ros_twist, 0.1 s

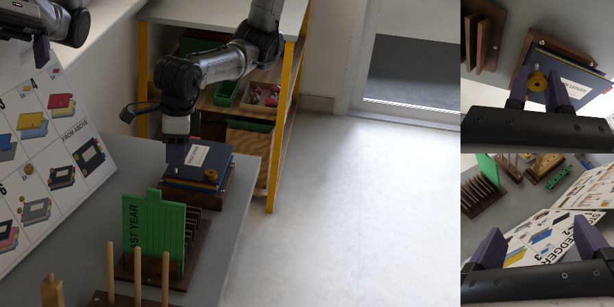R 434 -201 337, 71 42 -57, 68 -61 40, 94. L 319 71 108, 0 0 -100, -97 -23 0, 26. Base. Camera 1425 349 794, -85 -13 -51, -19 98 7

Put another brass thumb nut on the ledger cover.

right_twist: {linear: {x: 0.000, y: 0.000, z: 0.000}, angular: {x: 0.00, y: 0.00, z: 0.00}}
right_gripper: {position: 0.094}
left_twist: {linear: {x: -0.001, y: 0.003, z: -0.021}, angular: {x: 0.00, y: 0.00, z: 0.00}}
left_gripper: {position: 0.000}
cmd_vel: {linear: {x: 0.000, y: 0.000}, angular: {z: 0.00}}
